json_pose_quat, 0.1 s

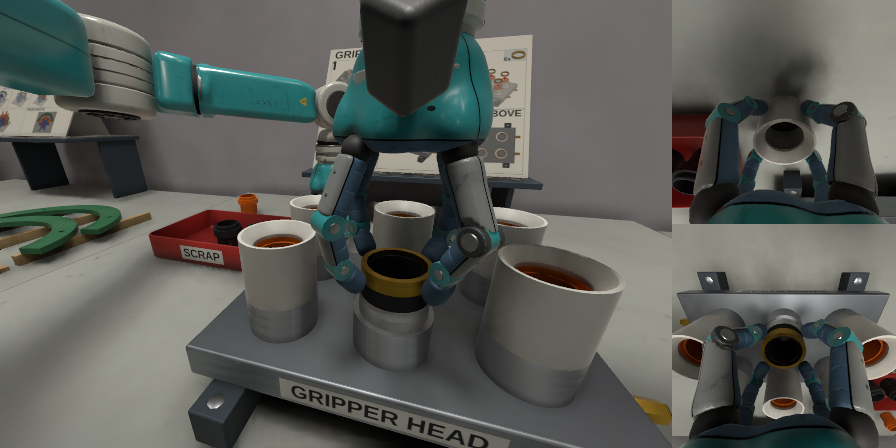R 311 108 130, 1 0 -100, 45 89 1, 54, tips 0 -33 123, 33 0 123, 0 34 123, -35 0 123. L 540 317 31, 0 -1 -100, 89 -46 0, 53, tips 0 32 123, 32 0 123, 0 -34 123, -35 0 123. Base. Head 34 21. Camera 154 52 217, 78 52 -35, 56 -83 0
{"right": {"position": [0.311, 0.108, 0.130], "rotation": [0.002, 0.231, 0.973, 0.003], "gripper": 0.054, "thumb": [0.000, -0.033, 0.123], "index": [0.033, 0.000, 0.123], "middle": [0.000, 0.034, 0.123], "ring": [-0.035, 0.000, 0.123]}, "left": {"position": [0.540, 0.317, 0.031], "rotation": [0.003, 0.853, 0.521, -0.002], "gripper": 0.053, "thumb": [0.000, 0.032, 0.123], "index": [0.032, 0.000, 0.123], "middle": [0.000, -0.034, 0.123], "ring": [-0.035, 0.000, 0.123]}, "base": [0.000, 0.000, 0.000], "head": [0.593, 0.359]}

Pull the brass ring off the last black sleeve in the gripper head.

{"right": {"position": [0.311, 0.107, 0.130], "gripper": 0.030, "thumb": [0.000, -0.020, 0.123], "index": [0.020, 0.000, 0.123], "middle": [0.000, 0.022, 0.123], "ring": [-0.023, 0.000, 0.123]}, "left": {"gripper": 0.057, "thumb": [0.000, 0.035, 0.123], "index": [0.035, 0.000, 0.123], "middle": [0.000, -0.036, 0.123], "ring": [-0.037, 0.000, 0.123]}}
